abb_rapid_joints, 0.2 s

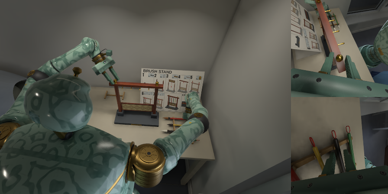R joints 85 43 -103 47 -129 128 42, 457 -461 30, -62 -5 -78, -78 -8 63, 23. L joints 100 22 -70 77 152 -105 -22, 518 5 332, -27 -59 -76, -91 42 -1, 31. Torso joints 256. Base. Camera -71 -253 893, 66 10 -74, 16 -99 2
T_ROB_R: MoveAbsJ [84.7,43.2,-103.4,46.6,-128.7,128.4,41.7], vmax, fine, tool0;
T_ROB_R: g_MoveTo 22.7;
T_ROB_L: MoveAbsJ [100.4,21.7,-69.6,77.1,151.8,-105.4,-22.4], vmax, fine, tool0;
T_ROB_L: g_MoveTo 31.2;
Set_torso [255.6];
Set_base [0.0,0.0,0.0];

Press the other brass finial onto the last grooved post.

T_ROB_R: MoveAbsJ [83.9,43.9,-102.8,47.7,-128.5,127.4,42.8], vmax, fine, tool0;
T_ROB_L: MoveAbsJ [101.1,21.4,-69.6,76.5,152.5,-106.0,-22.1], vmax, fine, tool0;
T_ROB_L: g_MoveTo 40.6;
